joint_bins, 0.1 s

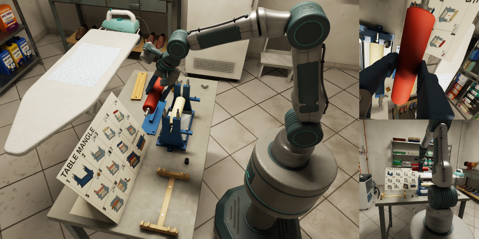R joints 1 13 99 -1 40 91, 641 -12 295, 47 -2 -88, 88 -2 47, 47. Torso joints 86. Base. Camera 392 738 919, 12 -70 -71, -98 -19 2

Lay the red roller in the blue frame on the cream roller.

137 125 131 133 131 117 105 128 128 128 128
